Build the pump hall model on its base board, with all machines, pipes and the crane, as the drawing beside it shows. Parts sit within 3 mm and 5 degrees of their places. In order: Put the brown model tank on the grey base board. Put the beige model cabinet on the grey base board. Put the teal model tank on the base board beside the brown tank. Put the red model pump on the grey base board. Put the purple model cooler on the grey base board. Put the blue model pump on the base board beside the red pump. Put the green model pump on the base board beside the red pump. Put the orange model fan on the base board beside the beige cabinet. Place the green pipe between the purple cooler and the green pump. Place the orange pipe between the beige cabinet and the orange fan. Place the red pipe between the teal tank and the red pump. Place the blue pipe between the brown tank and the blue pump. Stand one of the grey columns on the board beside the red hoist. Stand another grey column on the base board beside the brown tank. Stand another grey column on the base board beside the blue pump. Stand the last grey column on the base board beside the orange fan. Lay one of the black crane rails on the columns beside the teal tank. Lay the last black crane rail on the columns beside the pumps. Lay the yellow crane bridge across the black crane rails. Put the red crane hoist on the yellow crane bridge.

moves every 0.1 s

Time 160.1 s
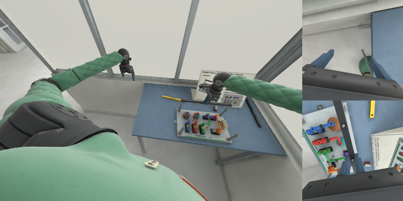C552 R602652362500600500513500599015e676566264 L448650432500600500587500450110e355600345

R502511497
R500507499
R501504498
hold
hold
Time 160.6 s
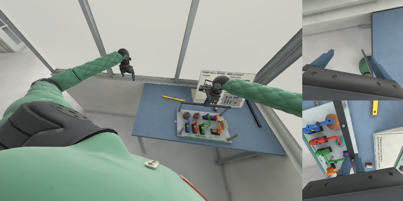C552 R603656361500600500513500599015e676568262 L448651431500600500587500450110e356600344

hold
hold
hold
hold
R500499499
R499500498500499501500
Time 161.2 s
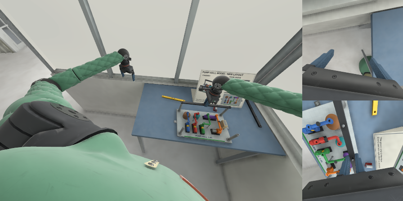C552 R603656361500600500513500599015e676569263 L448651431500600500587500450110e356600344

R499501498
R500503499
R500504499
R500504499
R500504499
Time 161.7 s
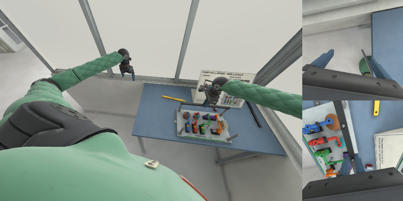C552 R602659361499600500512500599015e675570263 L448651432500600500587500450110e356600344

R500504499
R500503498
hold
hold
hold
R500499499500500500514
